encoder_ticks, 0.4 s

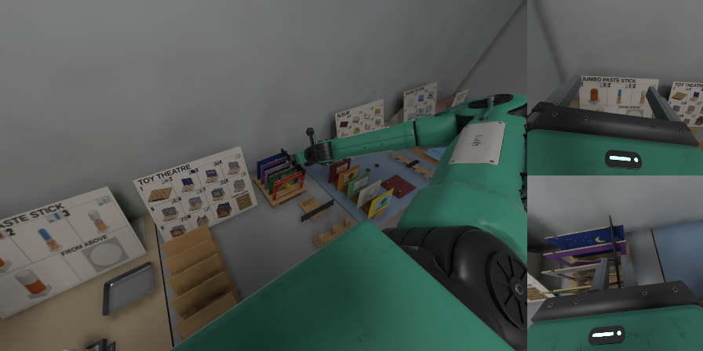R joints -60 104 28 110 -155 27 80, 603 -493 189, 73 -1 -68, -1 -100 1, 20. L joints 13 36 49 132 -116 91 -9, 468 516 483, 95 -11 -29, -13 -99 -5, 110. Torso joints 738. Base. Head -30 46. Camera 124 -41 730, 60 -35 -72, -50 -86 0
1360,3236,2371,3296,285,2356,2960,20,2192,2459,2609,3547,732,3080,1950,110,738,0,0,2048,1704,2569

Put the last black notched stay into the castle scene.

1563,3003,2299,3415,455,2465,2609,20,2192,2458,2608,3547,730,3080,1950,110,738,0,0,2048,1705,2569
